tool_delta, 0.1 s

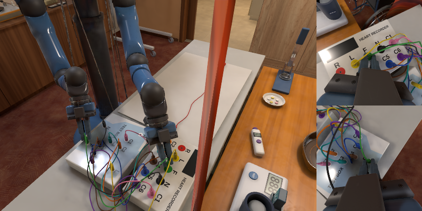R -279 606 519, 13 81 -57, -98 0 -21, 12. L 20 593 400, 20 81 -55, -94 0 -34, 12. Base. Camera 677, -1 66 75, 100 1 0

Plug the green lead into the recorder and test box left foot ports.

R495500507500499500488 L494501508500499500488 B500500500
